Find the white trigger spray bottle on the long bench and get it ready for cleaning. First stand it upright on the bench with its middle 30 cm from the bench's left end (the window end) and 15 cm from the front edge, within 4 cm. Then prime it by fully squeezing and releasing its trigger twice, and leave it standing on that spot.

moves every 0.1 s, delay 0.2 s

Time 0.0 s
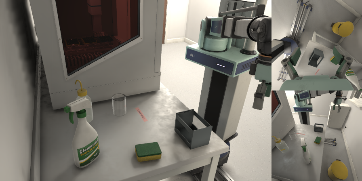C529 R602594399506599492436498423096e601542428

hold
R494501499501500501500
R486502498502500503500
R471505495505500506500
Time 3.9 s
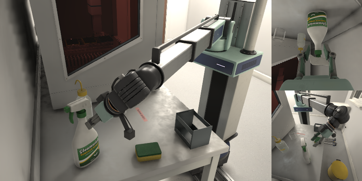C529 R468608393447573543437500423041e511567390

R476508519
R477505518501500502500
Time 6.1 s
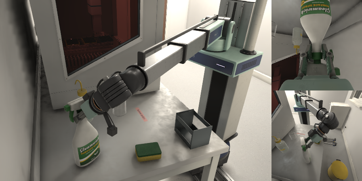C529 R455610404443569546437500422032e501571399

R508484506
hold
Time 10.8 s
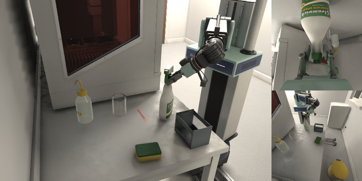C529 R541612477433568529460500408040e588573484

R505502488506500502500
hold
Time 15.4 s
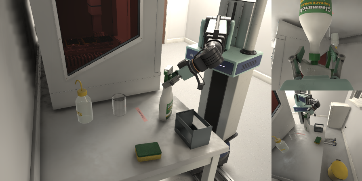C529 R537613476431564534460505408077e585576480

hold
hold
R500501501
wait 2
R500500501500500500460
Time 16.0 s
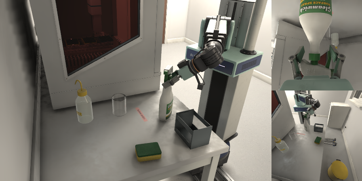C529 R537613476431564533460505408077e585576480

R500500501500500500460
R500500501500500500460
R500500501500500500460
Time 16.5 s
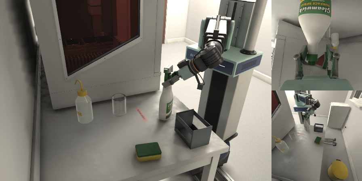C529 R537613476431564534460505408051e585576481

R500500499499500500490
R500500500499500500490
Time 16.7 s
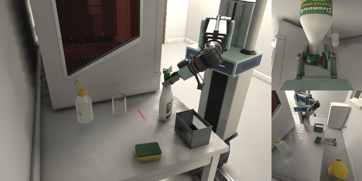C529 R537613476431564534460506409048e585576480

hold
hold
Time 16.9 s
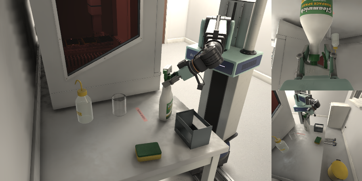C529 R537613476431564534460506409048e585576480

hold
hold
R500500499499500500530
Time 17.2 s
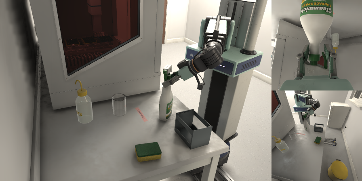C529 R537613476431564534460506409048e585576480

hold
hold
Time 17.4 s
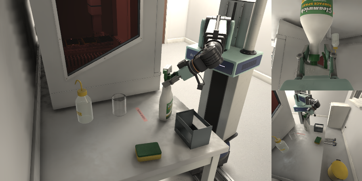C529 R537613476431564534460506408054e585576480

R500499501
hold
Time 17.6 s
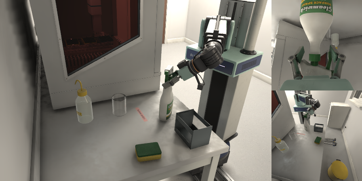C529 R537613476431564534460506408078e585576480

hold
R501500499
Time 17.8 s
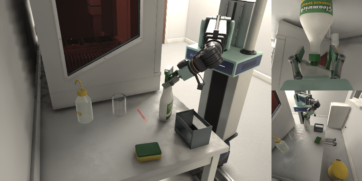C529 R537613476431564534460506408078e585576480

R503500497
R507500493
R512499490499500500508
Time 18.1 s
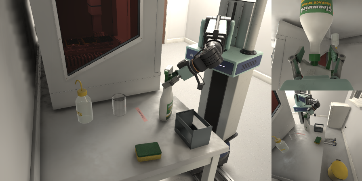C529 R537613476431564534460506408078e585576480

R520494488
R525488487498500498517
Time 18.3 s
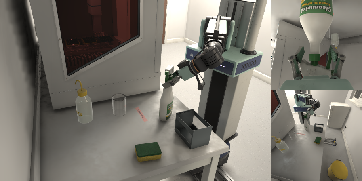C529 R538613475431564534460506409078e585576479

R529477486497500496500
R529467486495500494505
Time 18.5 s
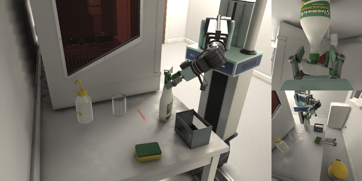C529 R540613473431564533460505408078e587575478

R528460487494500493500
R525458489494500493500
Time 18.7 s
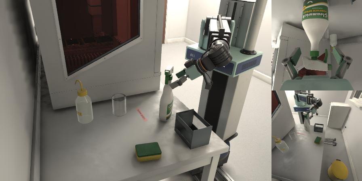C529 R545610471432566533460504408095e591572476

R521463491494500494500
R515471494496500495500
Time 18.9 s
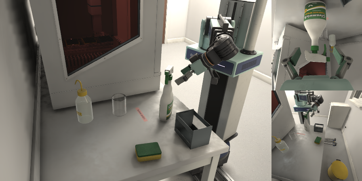C529 R550603469435570530460503408096e593565476

R509483497
R504492498
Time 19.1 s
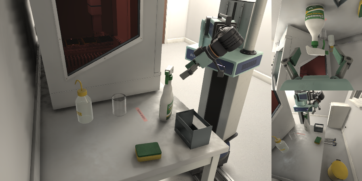C529 R554596467438573528461501408096e595558475

hold
hold
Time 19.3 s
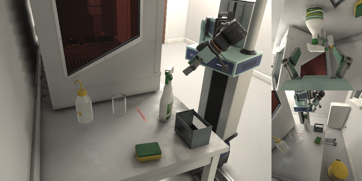C529 R556593466439575526461500408096e596554475

hold
hold
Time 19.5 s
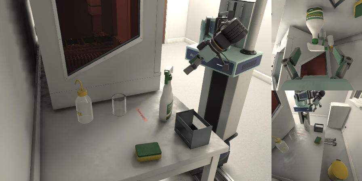C529 R556592466440575526461500408096e596554475

R500500500499500500500
hold
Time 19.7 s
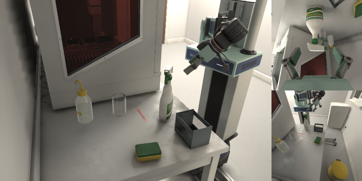C529 R556592466440575526460500408096e596554475

hold
hold
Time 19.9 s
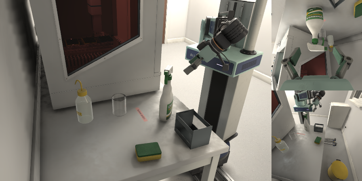C529 R556592466440575526460500408096e596554475

hold
hold
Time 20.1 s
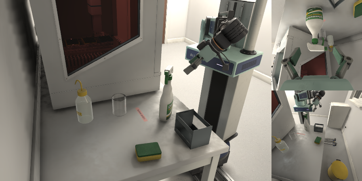C529 R556592466440575526460500408096e596554475

hold
hold
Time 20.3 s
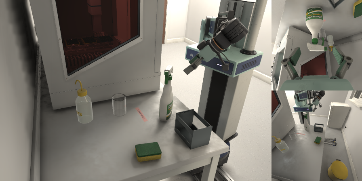C529 R556592466440575526460500408096e596554475

hold
hold
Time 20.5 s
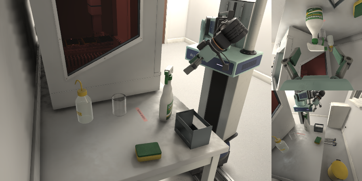C529 R556592466440575526460500408096e596554475

hold
hold
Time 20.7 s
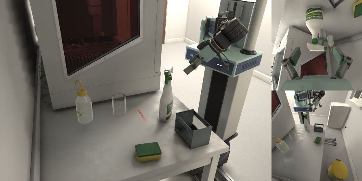C529 R556592466440575526460500408096e596554475

done
